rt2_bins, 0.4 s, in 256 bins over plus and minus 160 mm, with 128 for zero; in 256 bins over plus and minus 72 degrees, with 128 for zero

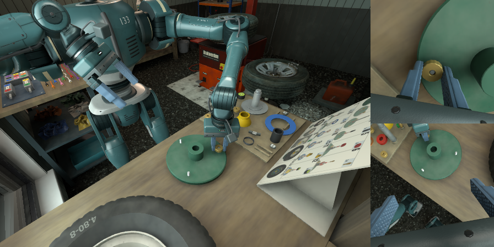R 328 -50 291, 33 43 -84, 78 -63 -1, 110. L 488 164 42, 0 0 -100, -65 -76 0, 29. Base. Camera 767 -158 526, -63 41 -66, 59 80 -6

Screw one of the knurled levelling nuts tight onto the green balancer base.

0 128 128 128 128 128 128 0 128 128 128 128 128 127 154 128 128 128
